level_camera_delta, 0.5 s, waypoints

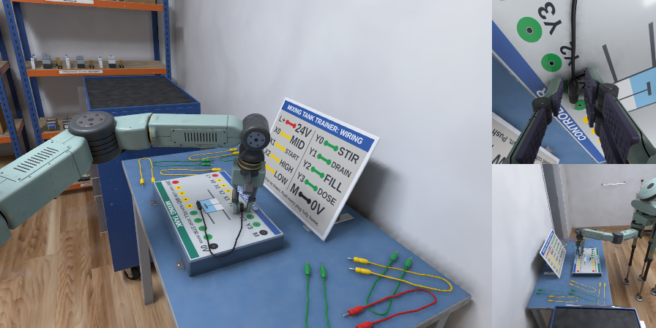R 20 489 753, -7 98 20, -100 -7 -1, 25. Base. Camera 560, 3 43 90, 100 -6 0

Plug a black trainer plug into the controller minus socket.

R500502500500500500475 B500500500
